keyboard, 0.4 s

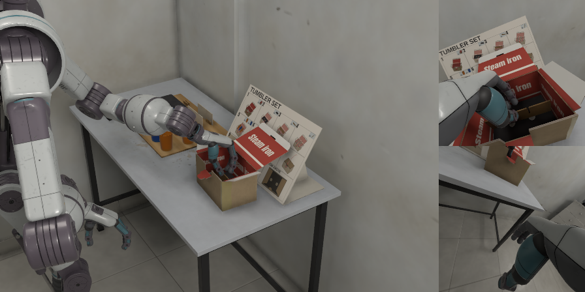R -390 1241 1439, 0 100 1, 100 0 -3, 97, tips 22 -1 153, 30 117 154, 6 117 154. L 5 1107 1665, 17 97 -15, -84 6 -55, 12, tips 21 -42 154, 34 -74 155, 9 -74 154. Base. Camera 1926, -1 52 86, 100 1 0

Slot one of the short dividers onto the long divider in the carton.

L> r52 z8 thumb -1 3 0 index 0 -4 0 middle 0 -4 0
